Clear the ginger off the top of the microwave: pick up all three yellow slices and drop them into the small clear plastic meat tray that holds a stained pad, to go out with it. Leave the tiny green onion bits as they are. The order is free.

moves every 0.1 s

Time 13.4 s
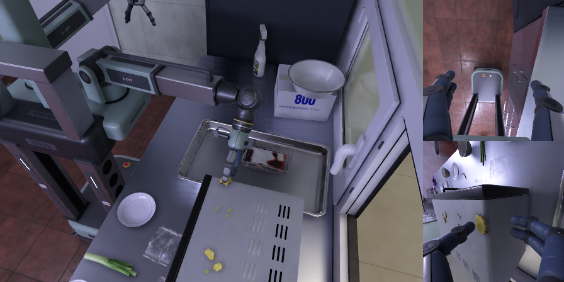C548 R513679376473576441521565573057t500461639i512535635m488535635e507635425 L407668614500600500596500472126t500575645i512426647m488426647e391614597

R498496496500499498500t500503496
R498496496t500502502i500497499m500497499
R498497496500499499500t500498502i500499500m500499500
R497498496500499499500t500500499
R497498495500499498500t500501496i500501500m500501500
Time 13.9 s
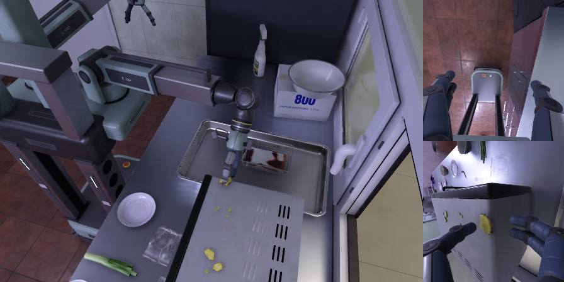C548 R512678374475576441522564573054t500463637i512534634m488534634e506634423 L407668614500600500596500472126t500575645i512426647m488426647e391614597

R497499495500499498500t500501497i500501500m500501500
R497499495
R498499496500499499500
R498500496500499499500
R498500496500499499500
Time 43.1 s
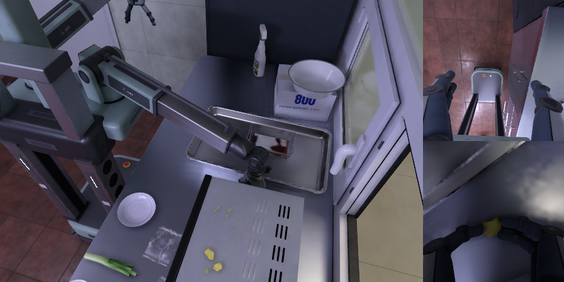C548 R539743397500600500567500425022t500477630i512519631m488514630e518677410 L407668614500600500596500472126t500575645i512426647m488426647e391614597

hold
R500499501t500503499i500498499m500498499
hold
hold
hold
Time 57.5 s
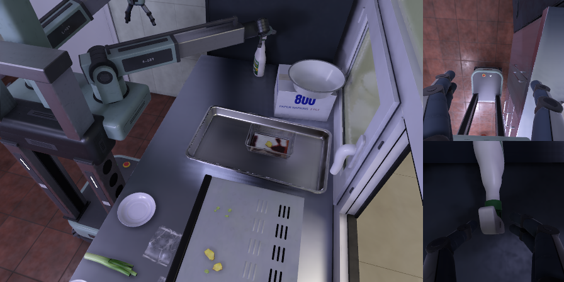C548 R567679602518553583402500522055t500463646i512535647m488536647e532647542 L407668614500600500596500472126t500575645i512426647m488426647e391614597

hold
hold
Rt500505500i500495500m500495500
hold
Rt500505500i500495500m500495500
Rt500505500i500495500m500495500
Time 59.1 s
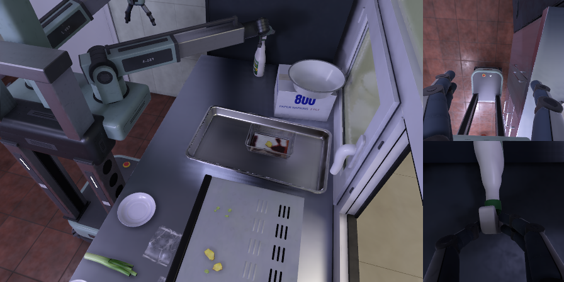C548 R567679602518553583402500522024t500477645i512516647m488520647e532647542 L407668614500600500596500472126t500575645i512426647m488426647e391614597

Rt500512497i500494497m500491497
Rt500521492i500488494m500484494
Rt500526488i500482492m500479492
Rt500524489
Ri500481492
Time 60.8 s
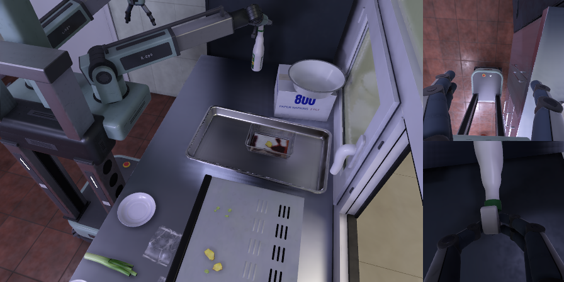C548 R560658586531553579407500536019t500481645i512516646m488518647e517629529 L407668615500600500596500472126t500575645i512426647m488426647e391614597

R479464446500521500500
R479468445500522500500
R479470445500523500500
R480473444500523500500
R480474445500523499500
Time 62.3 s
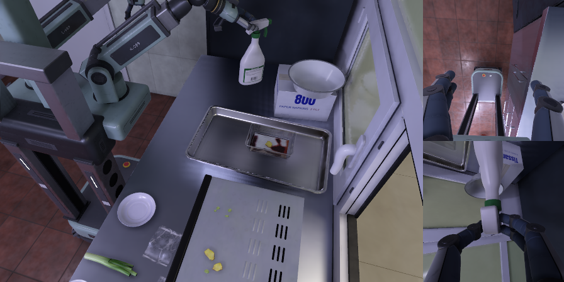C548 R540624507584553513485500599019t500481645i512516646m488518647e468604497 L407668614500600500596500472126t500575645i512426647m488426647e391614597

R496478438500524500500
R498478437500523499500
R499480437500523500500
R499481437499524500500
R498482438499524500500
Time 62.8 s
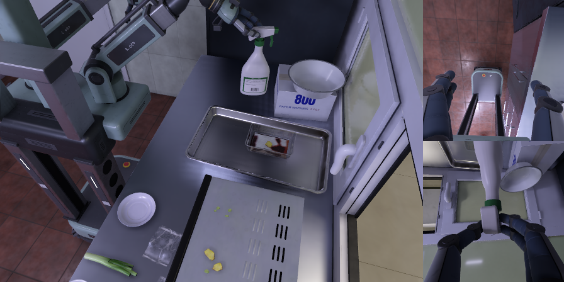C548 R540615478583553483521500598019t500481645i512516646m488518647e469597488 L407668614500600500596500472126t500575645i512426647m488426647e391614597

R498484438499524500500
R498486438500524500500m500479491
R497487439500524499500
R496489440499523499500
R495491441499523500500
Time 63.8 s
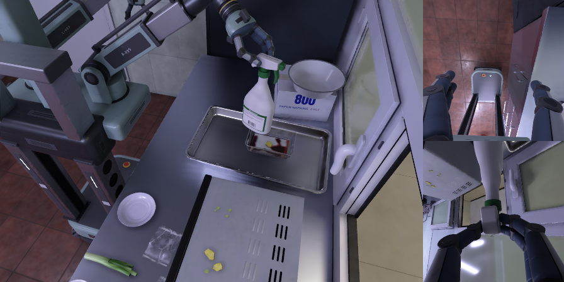C548 R537608423550553432581500559019t500481645i512516646m488518647e485589469 L407668614500600500596500472126t500575645i512426647m488426647e391614597

R495494445499523500500
R494494445499523500500
R493495444499523500500
R493495442498523499500
R492495439498524499500
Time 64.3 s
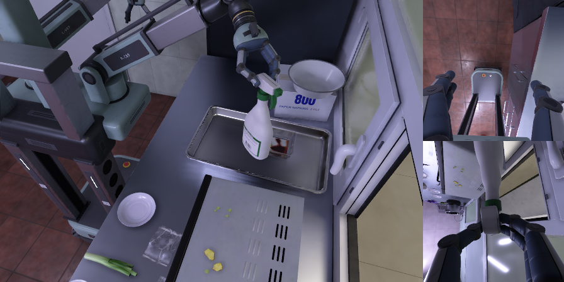C548 R534606397523552418596500527019t500481645i512516646m488518647e499587454 L407668614500600500596500472126t500575645i512426647m488426647e391614597

R491496437498523499500
R490497436498522500500
R488500436497521500500
R486502437496520500500
R481504444496518500500
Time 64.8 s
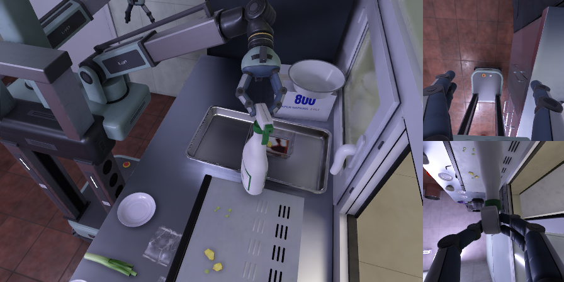C548 R529607368494549413600500494019t500481645i512516646m488518647e512587431 L407668614500600500596500472126t500575645i512426647m488426647e391614597

R475505453496515501500
R471506465496512501500
R472505473497510501500
R477503481498508500500
R483501487498506500500
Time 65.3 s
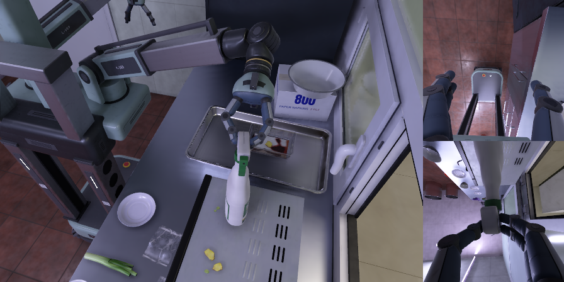C548 R518610351477545414597500475019t500481645i512516646m488518647e512592416 L407668614500600500596500472126t500575645i512426647m488426647e391614597

R490500494
hold
hold
hold
hold
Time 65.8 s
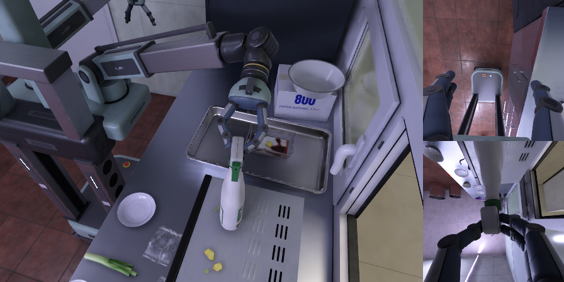C548 R516611349475544414596500472019t500481645i512516646m488518647e511593414 L407668614500600500596500472126t500575645i512426647m488426647e391614597

hold
hold
R498496502
hold
hold
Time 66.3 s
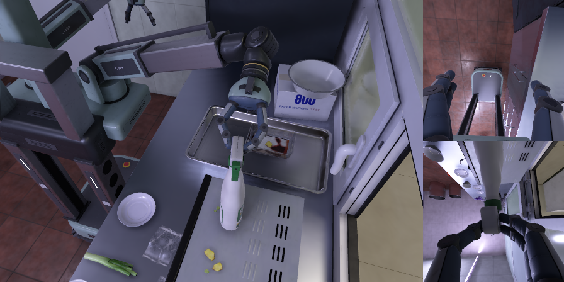C548 R516610349475544414596500472019t500481645i512516646m488518647e511593414 L407668614500600500596500472126t500575645i512426647m488426647e391614597

R499497502
hold
hold
R503498502497499501500
R508499501494498501500
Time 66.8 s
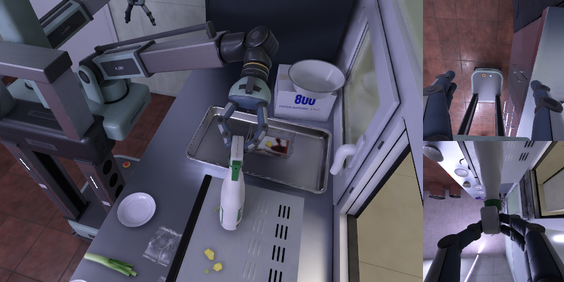C548 R516610349475543413596500472019t500481645i512516646m488518647e511593415 L407668614500600500596500472126t500575645i512426647m488426647e391614597

R512501500491497502500
R514502500489496503500
R514503500488496503500
R512503500489497503500
R509503500491498502500
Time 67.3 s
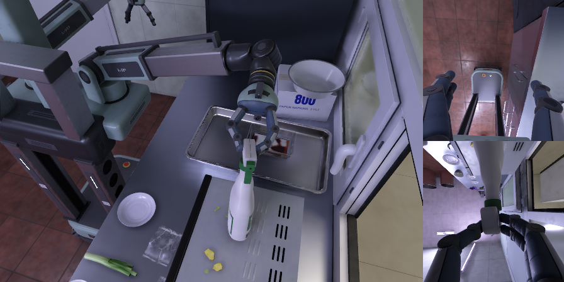C548 R522612348478530407597500477019t500481645i512516646m488518647e515602417 L407668614500600500596500472126t500575645i512426647m488426647e391614597

R506503500494498501500
R503501501
hold
hold
hold
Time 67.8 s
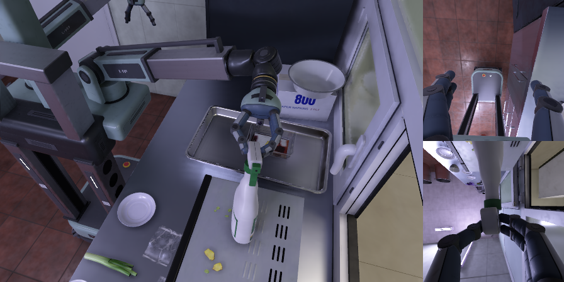C548 R525613348480524405598500479019t500481645i512516646m488518647e516606418 L407668614500600500596500472126t500575645i512426647m488426647e391614597

R499499501
R499501501
R498502501
R498503502
R498504502
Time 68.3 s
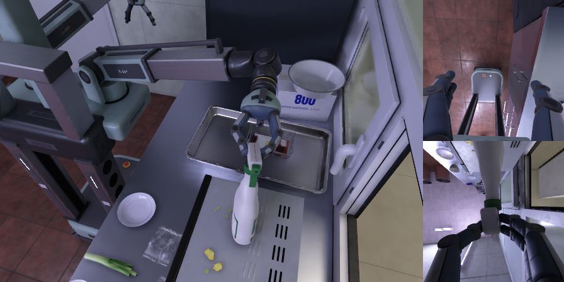C548 R524614348480524405598500479019t500481645i512516646m488518647e516607418 L407668614500600500596500472126t500575645i512426647m488426647e391614597

R499497501
hold
R500497500
hold
Rt500521491m500479490
hold
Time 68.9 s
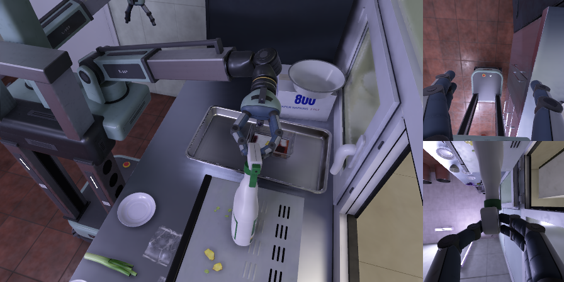C548 R525614348480524405598500479019t500481645i512516646m488517647e516607418 L407668614500600500596500472126t500575645i512426647m488426647e391614597

R500498504499500500500
R501498509497500501500
R504499517495501501500
R506500525494501502500
R508502532493501502500
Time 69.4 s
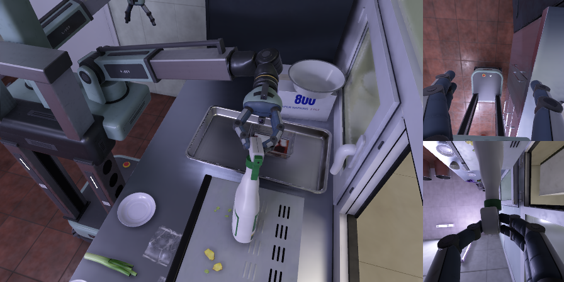C548 R526615354478519404598501478019t500481645i512516646m488517646e518609422 L407668614500600500596500472126t500575645i512426647m488426647e391614597

R510504537491501502500
R512508541490501502500
R512511542489502502500
R512515541489502503500
R512518540489502503500
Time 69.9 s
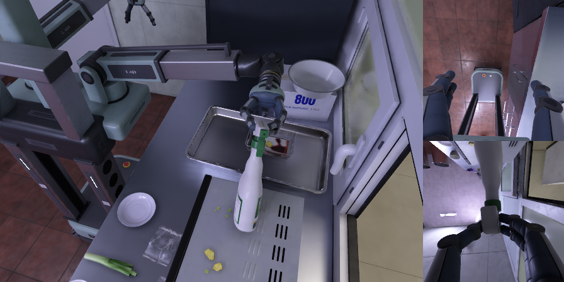C548 R532619371476503403597501476018t500481645i512515646m488517646e523621438 L407668614500600500596500472126t500575645i512426647m488426647e391614597

R512521540490502503500
R511524538490502502500
R510526536490501502500
R510528534490501502500
R509531528490502502500
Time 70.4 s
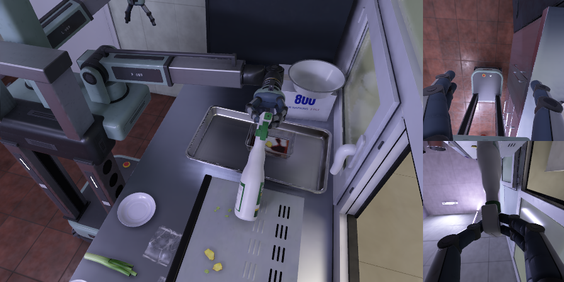C548 R537630388474486404597500474018t500481645i512515646m488517646e528638451 L407668614500600500596500472126t500575645i512426647m488426647e391614597

R505535517490502503500
R501533502491502502500
R494524482494501502500
R490512467
R487504459
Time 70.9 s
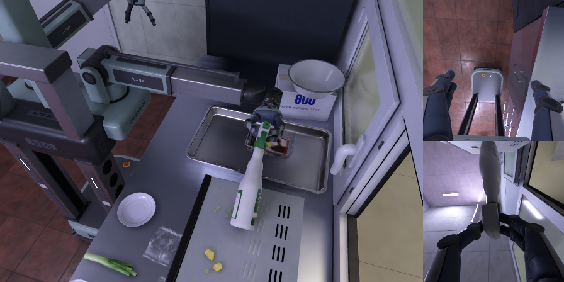C548 R536641383473474407596500472018t500480645i512515646m488516645e529655449 L407668614500600500596500472126t500575645i512426647m488426647e391614597

R486500457t500522491m500481493
R486499458
R487498461
R488498466
R490498472
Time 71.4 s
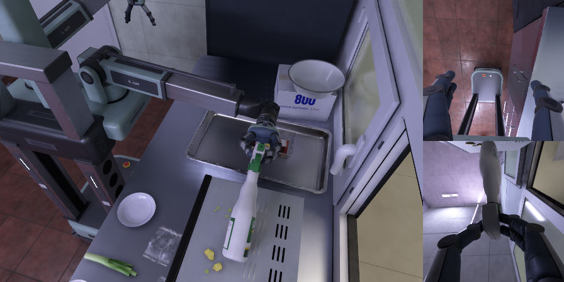C548 R531641366473475407596500472018t500480645i512515646m488516645e524656433 L407668614500600500596500472126t500575645i512426647m488426647e391614597

R493499480
R495499487
R497499494
hold
R498498500
hold
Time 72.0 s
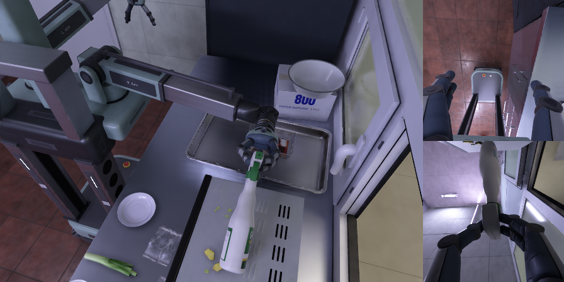C548 R530641361473475407596501472018t500480645i512515646m488516645e523656428 L407668614500600500596500472126t500575645i512426647m488426647e391614597

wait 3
R499499500
hold
hold
R502499494
R504499488
R502499481
R498499478
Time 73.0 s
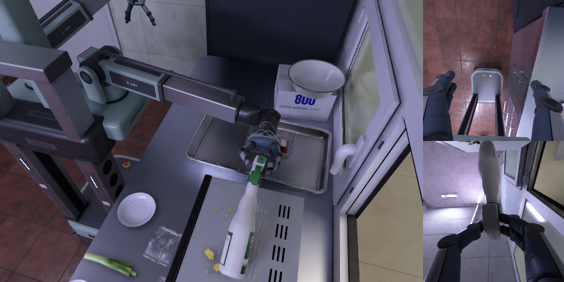C548 R531642357473475407596501472018t500480645i512515646m488517645e524656425 L407668614500600500596500472126t500575645i512426647m488426647e391614597

R491498479
R485498483t500523490i500481491m500482493
R480498492
R478498500
R479498505
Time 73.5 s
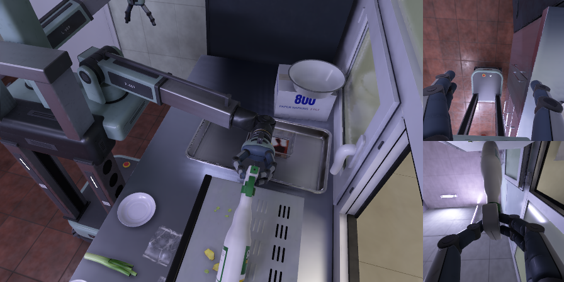C548 R525642351473475407596500472018t500480645i512515646m488516645e519656420 L407668614500600500596500472126t500575645i512426647m488426647e391614597

R483498505
R490498504
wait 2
Rm500483494
hold
R498498501
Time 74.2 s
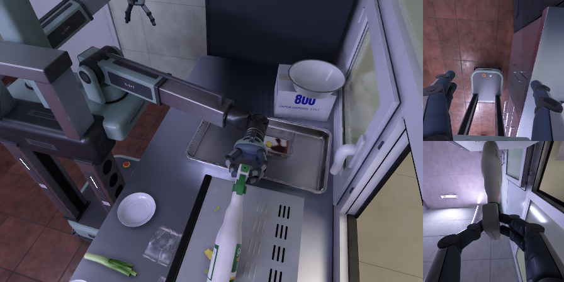C548 R521642352473475407596500472018t500480645i512515646m488516645e515656421 L407668614500600500596500472126t500575645i512426647m488426647e391614597

R494498502
R491498503
R488499504
R488499504
R492498504
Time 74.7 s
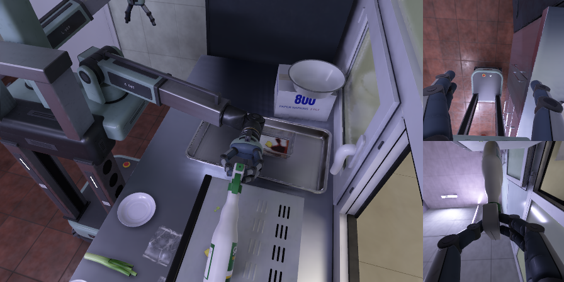C548 R517642353474475407596500473018t500480645i512515646m488516645e511656422 L407668614500600500596500472126t500575645i512426647m488426647e391614597

R497498503501501500500
R504498502
R509499501
R508498501
hold
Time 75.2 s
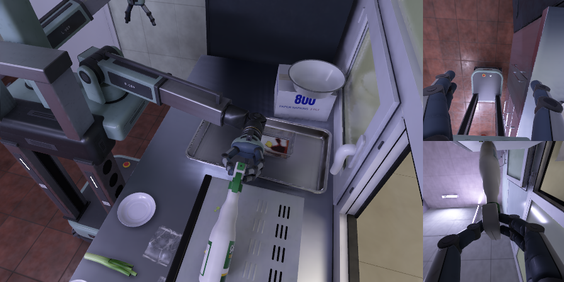C548 R519642353473475407596501472018t500480645i512515646m488516645e513656422 L407668614500600500596500472126t500575645i512426647m488426647e391614597

R500498501
hold
hold
R502499506
R505499511m500484495
R508498517
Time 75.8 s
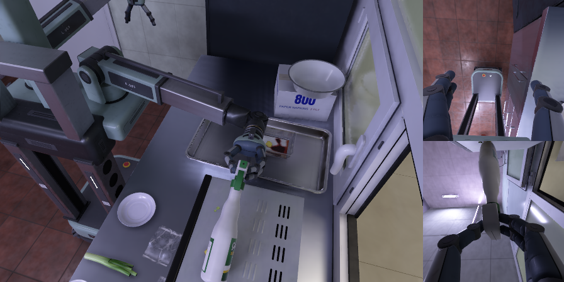C548 R521642356473475407596501472018t500480645i512515646m488517646e515656424 L407668614500600500596500472126t500575645i512426647m488426647e391614597

R509498520
R510498522
R510498522
R510498522
R511498522
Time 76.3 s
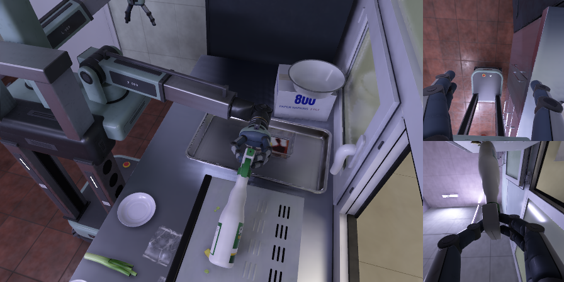C548 R525642365473475407596501472018t500480645i512515646m488517646e518656431 L407668614500600500596500472126t500575645i512426647m488426647e391614597

R510498522501500499500
R511498522
R510498522
R510499521
R508499518
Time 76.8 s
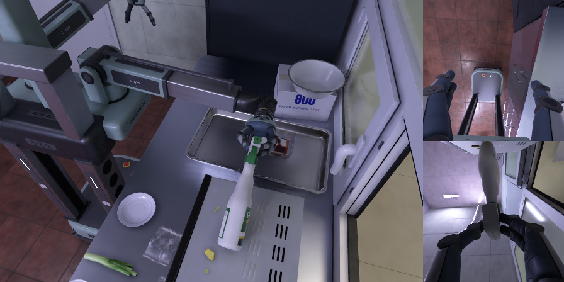C548 R530642374473476407596500472018t500480645i512515646m488517646e523655439 L407668614500600500596500472126t500575645i512426647m488426647e391614597

R506499513
R503498508
hold
R499498502
hold
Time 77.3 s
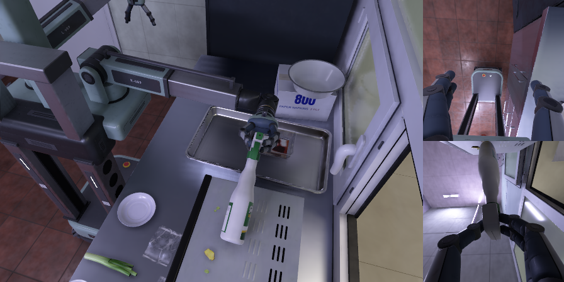C548 R532641377473476407596500472018t500480645i512515646m488517646e525655442 L407668614500600500596500472126t500575645i512426647m488426647e391614597

hold
hold
R501499505
R504499511
R508498517
R510498520
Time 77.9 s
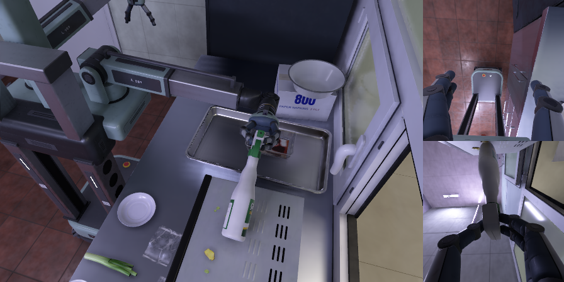C548 R533642378473476407596500472018t500480645i512515646m488517646e526655444 L407668614500600500596500472126t500575645i512426647m488426647e391614597

R511498522
R510498522
R510498522
R510498522
R510498522
